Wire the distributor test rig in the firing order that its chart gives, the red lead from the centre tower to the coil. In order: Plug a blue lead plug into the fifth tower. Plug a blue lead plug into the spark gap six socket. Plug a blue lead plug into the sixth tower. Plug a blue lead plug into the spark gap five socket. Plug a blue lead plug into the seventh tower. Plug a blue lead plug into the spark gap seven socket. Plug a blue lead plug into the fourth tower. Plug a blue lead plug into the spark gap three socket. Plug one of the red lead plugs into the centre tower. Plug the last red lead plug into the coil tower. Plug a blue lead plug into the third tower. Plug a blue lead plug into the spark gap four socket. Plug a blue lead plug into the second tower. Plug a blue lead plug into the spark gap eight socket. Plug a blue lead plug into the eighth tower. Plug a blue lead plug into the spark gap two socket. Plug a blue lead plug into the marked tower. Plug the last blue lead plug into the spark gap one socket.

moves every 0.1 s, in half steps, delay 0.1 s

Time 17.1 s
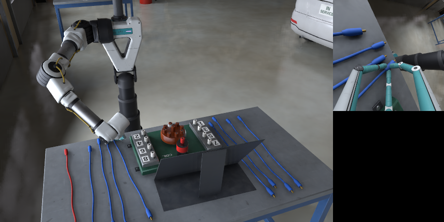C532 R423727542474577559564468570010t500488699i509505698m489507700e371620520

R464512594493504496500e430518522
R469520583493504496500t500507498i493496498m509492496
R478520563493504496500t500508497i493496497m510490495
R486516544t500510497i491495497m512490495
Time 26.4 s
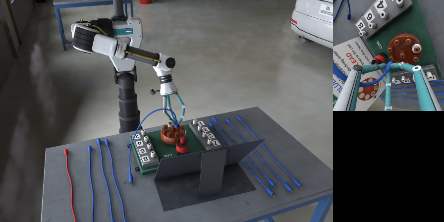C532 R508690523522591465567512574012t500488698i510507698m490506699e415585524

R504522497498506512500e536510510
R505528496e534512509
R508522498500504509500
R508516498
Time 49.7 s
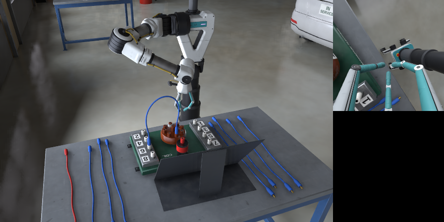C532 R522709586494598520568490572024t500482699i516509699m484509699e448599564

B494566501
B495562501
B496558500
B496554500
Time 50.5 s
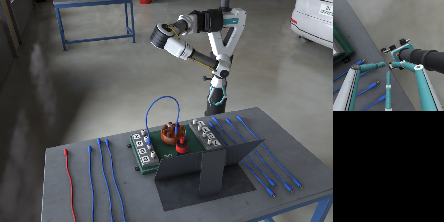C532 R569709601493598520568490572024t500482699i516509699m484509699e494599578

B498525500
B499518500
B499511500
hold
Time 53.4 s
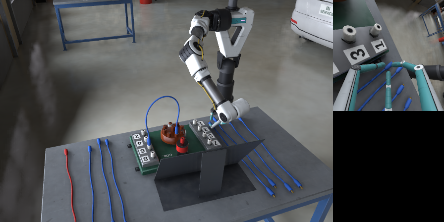C532 R561719564473572564565465567024t500482699i516509699m484509699e529618573

hold
R502498501500500500500
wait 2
R504506514500498500500
R506516523500496500500
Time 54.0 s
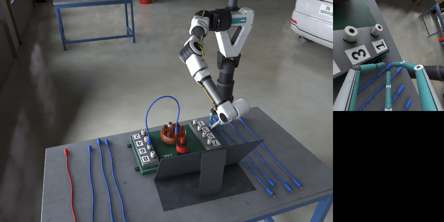C532 R561719564473572564565465567024t500482699i516509699m484509699e529618573

R507524533500494500500
R509528534500494500500
R507530526
R505532516t500502500i499500500m502499500
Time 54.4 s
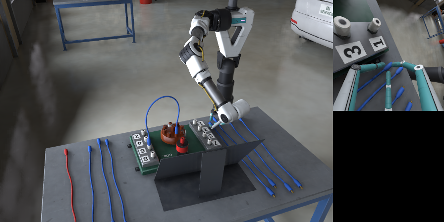C532 R562723568471572563563465569024t500482699i516509699m484509699e530621573

R503526506t500504500i497498500m504498500
R504516502t500504500
R503506499t500504500i497498500m504498500
R501502503t500504500i497499500m503498500
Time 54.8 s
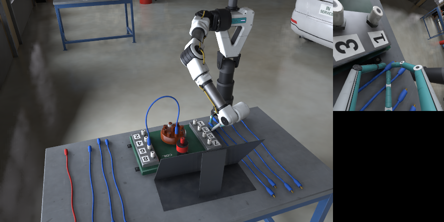C532 R562727569471572563563465569017t500486699i514507699m487508699e531623573

R499500506t500499500i497499500m499500500
R496498516497500501500t500499500i500501500m500499500
R488496535496502500500t500507498i491495497m510493496
R482494556494504499500i493496498m510494497e432490521
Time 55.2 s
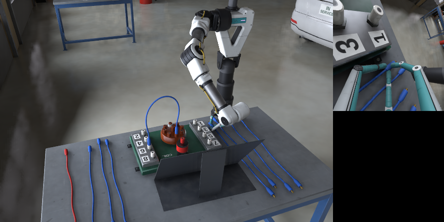C532 R562727569471572563563465569015t500487699i512507699m488508699e530623573

R472492578493506496500i492495497
R469492592491508495500t500507498i491495497m510493497
R465492604491508495500t500508497i490494496m511492495
R463494607491508495500t500509497i490495496m512491495
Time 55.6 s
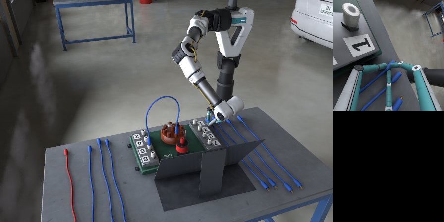C532 R559727580473575561564467569011t500489699i511506699m490508700e518620577

R465500604493508496500t500510496i489494496m513490494
R467506596493508496500t500511496i488494496m514490494
R475512582492508498500t500512496i488493495m515488493e433512546
R479516570494506499500t500512496i487493495m516487492
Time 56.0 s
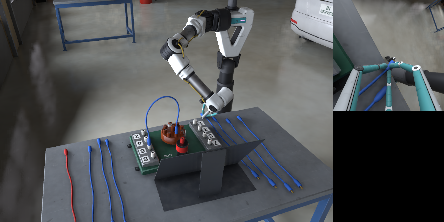C532 R553727596478579558566469568010t500490698i509505698m490508699e504618584

R484516551496506498500
R488510535496504498500t500510496i491495496m513490494
R494506520t500503499i497498499m504497498
Rt500499500i501500500m499500500
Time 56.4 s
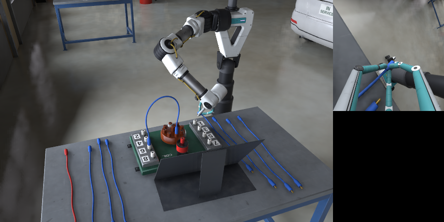C532 R550731606481581556568470567009t500489698i509505698m490508699e496620590

Rt500499500i501501500m499501500
Rt500498500i502501500m499501500
Rt500498500i502501500m498501500
Rt500497500i503502500m498501500
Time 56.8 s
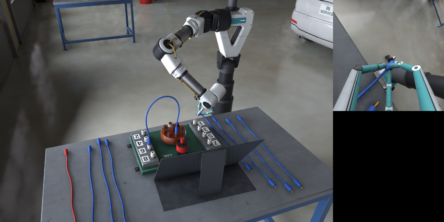C532 R549731606481581555569471567013t500487699i510505698m488509700e495620590

Rm497501500
R503498504t500497501i503502501m497500500
R502498505t500493501i507504501m494502500
R501498507t500493501i507504501
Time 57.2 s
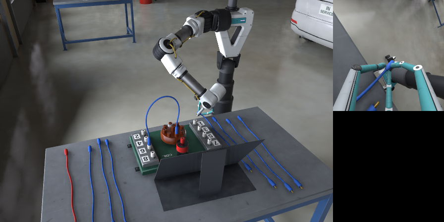C532 R549731606481581556569471567020t500484699i513507698m485510700e495620590

Rt500495500
hold
Rm499500500
hold
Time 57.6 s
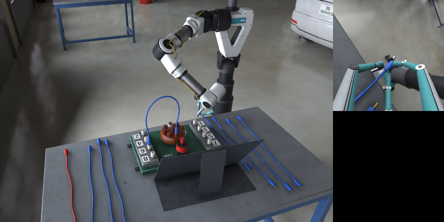C532 R549731607481581556569471567034t500477699i520511699m480512700e495620590

hold
R500504504504498502500t500503499i497499499m503498499
R501512507505498503500t500507498i492496497m509494497
R502516508510496503500t500502500i498499500m503498500
R502516508510496503500t500504499i494496499m506496498
Rt500497501i504502502m496503502
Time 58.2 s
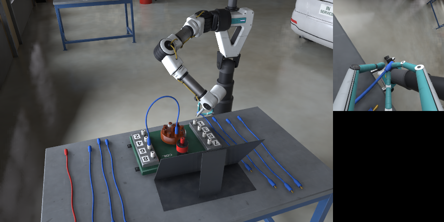C532 R549732608479579557568470567022t500482698i515509698m486508698e497621589

R502506505
hold
Rt500502500i498499500m502498500
Rt500504500i496498500m505497500
